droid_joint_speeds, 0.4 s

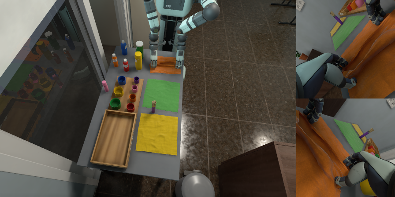R joints 119 -8 21 119 20 37 9, 453 -73 1, 2 0 -100, 98 18 2, 46, tips 13 11 105, 17 70 105, 3 69 105, -11 70 102. L joints 106 6 44 123 63 43 32, 425 96 0, 3 0 -100, -99 -11 -3, 46, tips 13 -12 104, 18 -70 105, 3 -72 105, -10 -70 103. Torso joints 724. Base. Camera 1318 19 971, -49 -8 -87, -18 98 1

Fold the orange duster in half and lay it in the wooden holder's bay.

[0.00, 0.00, 0.00, -0.01, 0.00, -0.01, -0.01, 0.47, 0.000, 0.010, -0.002, 0.000, -0.005, 0.000, 0.000, -0.003, 0.000, 0.000, -0.006, 0.000, 0.00, 0.01, 0.00, -0.01, -0.01, 0.00, -0.02, 0.84, 0.005, -0.102, -0.014, 0.000, 0.045, -0.007, 0.000, 0.026, -0.004, 0.000, 0.016, 0.000, 0.000, 0.000, 0.000, 0.000]
